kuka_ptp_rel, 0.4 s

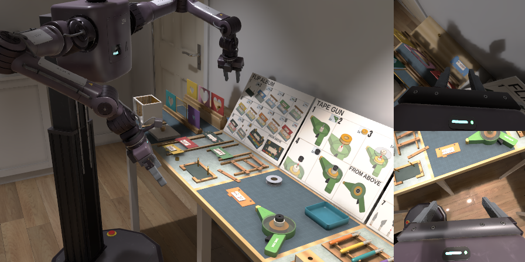R joints 21 95 -53 121 -29 -8 -100, 420 -332 145, 44 25 -86, 50 -86 0, 110. L joints 120 66 -135 97 -83 -14 23, 442 509 225, 0 44 -90, 100 -8 -4, 44. Torso joints 820. Camera 899 -1436 771, -29 88 -38, 95 31 0

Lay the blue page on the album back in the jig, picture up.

R: PTP_REL {A1 0.01, A2 0.06, A3 0.00, A4 0.03, A5 0.02, A6 0.03, A7 0.02}
L: PTP_REL {A1 -5.11, A2 0.33, A3 3.48, A4 -12.08, A5 0.24, A6 10.03, A7 11.76}
